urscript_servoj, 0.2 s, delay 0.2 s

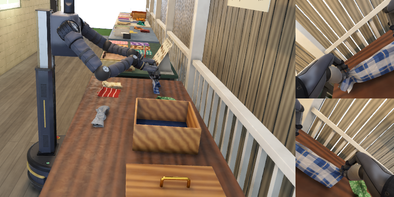R joints 43 25 -58 95 -4 -66 64, 658 -104 103, 42 -1 -91, 91 -4 42, 0, tips 15 41 125, 24 46 124, 7 51 126, -10 43 56, -22 41 51. L joints 51 29 -67 93 2 -61 69, 665 97 102, 41 -2 -91, -91 4 -41, 0, tips 15 -39 125, 24 -52 125, 6 -50 126, -11 -43 56, -22 -42 51. Torso joints 695. Base. Camera 325 -2143 686, 13 93 -33, 99 -11 8
servoj([0.7529, 0.4440, -1.0038, 1.6555, -0.0726, -1.1468, 1.1178]) # right
rq_move(255) # right
set_thumb([0.015, 0.041, 0.125]) # right
set_index([0.024, 0.046, 0.124]) # right
set_middle([0.007, 0.051, 0.126]) # right
set_ring([-0.010, 0.043, 0.056]) # right
set_little([-0.022, 0.041, 0.051]) # right
servoj([0.8864, 0.5069, -1.1772, 1.6283, 0.0275, -1.0581, 1.1964]) # left
rq_move(255) # left
set_thumb([0.015, -0.039, 0.125]) # left
set_index([0.024, -0.052, 0.125]) # left
set_middle([0.006, -0.050, 0.126]) # left
set_ring([-0.011, -0.043, 0.056]) # left
set_little([-0.022, -0.042, 0.051]) # left
set_torso([0.695])
set_base([0.000, 0.000, 0.0000])

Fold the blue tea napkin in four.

servoj([0.6493, 0.4849, -1.0135, 1.7955, -0.1999, -1.1866, 1.1807]) # right
set_thumb([0.017, 0.061, 0.117]) # right
set_index([0.021, 0.039, 0.121]) # right
set_middle([0.005, 0.041, 0.121]) # right
set_little([-0.021, 0.041, 0.051]) # right
servoj([0.7896, 0.5603, -1.1758, 1.7755, -0.1015, -1.1093, 1.2626]) # left
set_thumb([0.017, -0.059, 0.117]) # left
set_index([0.021, -0.042, 0.122]) # left
set_middle([0.005, -0.041, 0.121]) # left
set_little([-0.021, -0.041, 0.051]) # left
set_base([0.000, 0.000, 0.0004])
